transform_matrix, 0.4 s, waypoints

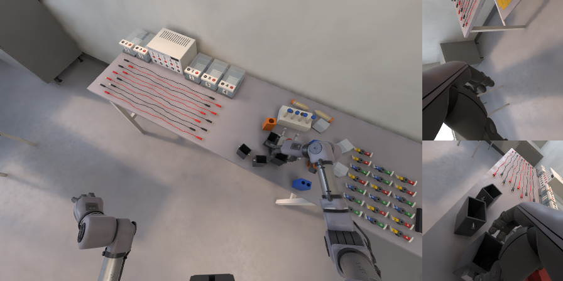R 432 -369 106, -1 -1 -100, 51 86 -2, 66, tips 15 6 125, 24 89 125, 5 86 125, -11 40 62, -27 39 55. L 189 448 261, -34 69 -63, -94 -21 27, 96, tips 15 12 123, 26 -105 124, 5 -106 125, -16 -106 122, -40 -102 103. Base. Camera 216 -2 917, 36 -1 -93, -3 -100 0
right matrix: -0.860 0.510 -0.011 0.432 0.510 0.860 -0.013 -0.369 0.003 -0.017 -1.000 0.106; gripper: 0.066; thumb: 0.015 0.006 0.125; index: 0.024 0.089 0.125; middle: 0.005 0.086 0.125; ring: -0.011 0.040 0.062; little: -0.027 0.039 0.055
left matrix: -0.055 -0.938 -0.342 0.189 -0.689 -0.212 0.693 0.448 -0.722 0.274 -0.635 0.261; gripper: 0.096; thumb: 0.015 0.012 0.123; index: 0.026 -0.105 0.124; middle: 0.005 -0.106 0.125; ring: -0.016 -0.106 0.122; little: -0.040 -0.102 0.103
base: 0.000 0.000 0.000

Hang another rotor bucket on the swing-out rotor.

right matrix: -0.841 0.540 -0.012 0.439 0.540 0.841 -0.012 -0.345 0.004 -0.017 -1.000 0.130; gripper: 0.073; thumb: 0.015 0.003 0.125; index: 0.024 0.090 0.125; middle: 0.005 0.091 0.126; ring: -0.011 0.040 0.066; little: -0.027 0.038 0.059
left matrix: -0.055 -0.938 -0.342 0.189 -0.689 -0.213 0.693 0.449 -0.723 0.274 -0.635 0.262
